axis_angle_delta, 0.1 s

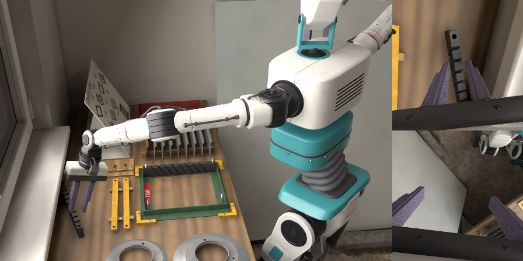R 256 -358 411, 0 0 -100, 0 100 0, 128. L 520 625 71, 12 31 -94, 35 88 34, 31. Base. Camera -627 1291 1135, 58 -63 -52, -74 -67 -1

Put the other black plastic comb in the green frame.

left position: 1.1 -0.3 -0.5; rotation: 0.68 -0.18 -0.71 0.7
base: 0.0 0.0 0.0
